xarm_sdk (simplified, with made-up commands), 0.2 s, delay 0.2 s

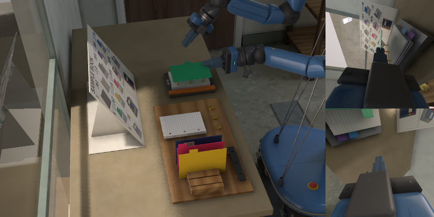R 604 -168 108, 64 6 -76, 77 0 64, 0. L 546 -32 85, 99 11 -1, -1 -2 -100, 0. Base. Camera 877 1413 1109, -8 -76 -64, -99 14 -5
right.set_servo_cartesian([603.7, -168.4, 107.6, 140.0, -2.6, 91.9])
right.set_gripper_position(0)
left.set_servo_cartesian([546.3, -32.3, 85.1, -90.7, -0.9, -83.9])
left.set_gripper_position(2)
base.move(0.0, 0.0, 0.0)

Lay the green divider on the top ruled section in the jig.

right.set_servo_cartesian([603.6, -168.0, 107.8, 140.0, -2.6, 91.9])
left.set_servo_cartesian([546.5, -60.7, 72.8, -90.1, 0.0, -83.9])
left.set_gripper_position(0)
base.move(0.0, -0.1, 0.0)
